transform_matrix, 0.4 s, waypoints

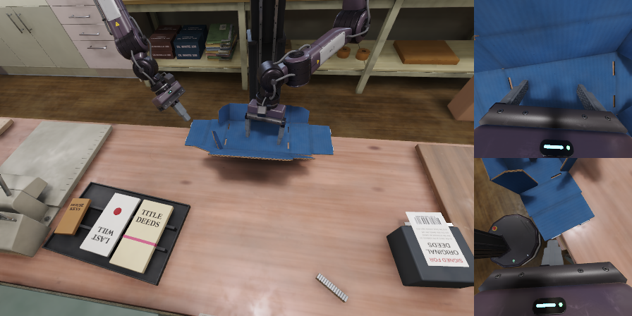R 279 -335 822, 29 47 -83, 85 -52 0, 0. L 395 -59 817, 20 -9 -98, -39 -92 0, 100. Base. Camera 908 -124 1390, -60 -4 -80, 3 100 -7
right matrix: 0.436 0.851 0.292 0.279 0.709 -0.525 0.471 -0.335 0.554 0.002 -0.833 0.822; gripper: 0.000
left matrix: 0.899 -0.388 0.202 0.395 -0.379 -0.922 -0.086 -0.059 0.219 0.001 -0.976 0.817; gripper: 0.100
base: 0.000 0.000 0.000

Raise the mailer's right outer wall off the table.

right matrix: 0.437 0.850 0.294 0.288 0.704 -0.527 0.476 -0.313 0.559 -0.001 -0.829 0.786
left matrix: 0.902 -0.384 0.197 0.392 -0.376 -0.923 -0.081 -0.058 0.213 -0.001 -0.977 0.807
